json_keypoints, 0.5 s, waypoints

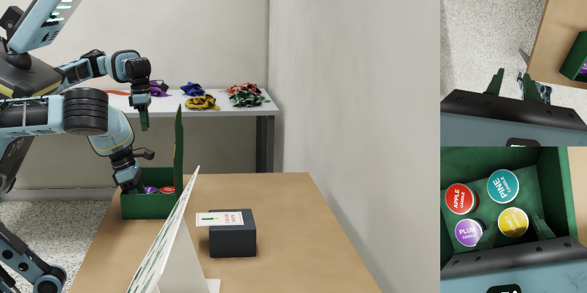R 464 -54 21, 36 -1 -93, 0 -100 0, 70. L 430 320 162, 7 0 -100, -1 -100 0, 40. Base. Camera 680 -1402 582, 1 96 -28, 100 -1 -1
{"right": {"points": [421.2, -53.0, 133.6, 464.3, -8.9, 21.3, 463.8, -98.7, 21.7]}, "left": {"points": [421.3, 320.9, 281.7, 429.5, 290.2, 162.1, 430.2, 350.4, 161.9]}, "base": [0.0, 0.0, 0.000]}

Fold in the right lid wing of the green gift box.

{"right": {"points": [422.4, -53.1, 205.2, 464.7, -8.8, 92.7, 464.0, -98.6, 92.9]}, "left": {"points": [433.3, 258.1, 271.5, 441.4, 233.4, 151.9, 442.0, 281.6, 151.7]}, "base": [0.3, 0.0, 0.000]}
